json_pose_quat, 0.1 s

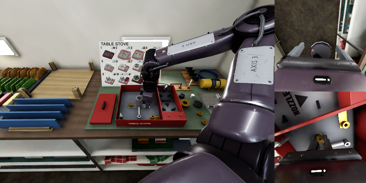R 426 -345 46, 0 0 -100, -65 76 0, 24. L 354 448 162, 0 0 -100, 71 -71 0, 110. Base. Head -36 43. Camera 121 -48 537, 59 -43 -68, -59 -81 0
{"right": {"position": [0.426, -0.345, 0.046], "rotation": [0.002, -0.344, 0.939, -0.002], "gripper": 0.024}, "left": {"position": [0.354, 0.448, 0.162], "rotation": [0.001, -0.924, -0.384, 0.002], "gripper": 0.110}, "base": [0.000, 0.000, 0.000], "head": [-0.627, 0.751]}

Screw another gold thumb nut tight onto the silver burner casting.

{"right": {"position": [0.425, -0.345, 0.047], "rotation": [0.003, -0.120, 0.993, 0.002], "gripper": 0.020}, "left": {"rotation": [0.001, -0.924, -0.384, 0.001]}}
